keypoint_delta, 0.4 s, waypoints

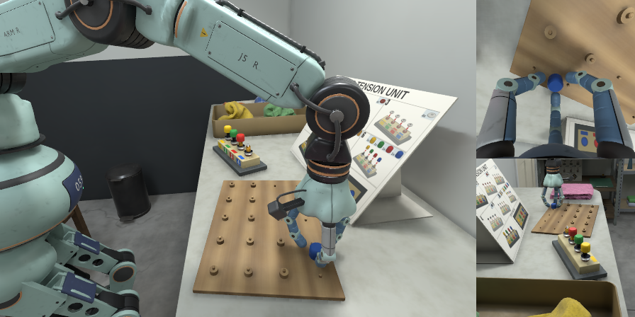R 126 327 309, 0 100 1, 9 -1 100, 38, tips 0 -27 147, 23 13 146, -23 13 147. Camera 1118, -2 43 90, 100 5 0

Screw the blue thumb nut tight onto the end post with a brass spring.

R500500500502499515499499485t500509500i494496500m508495500
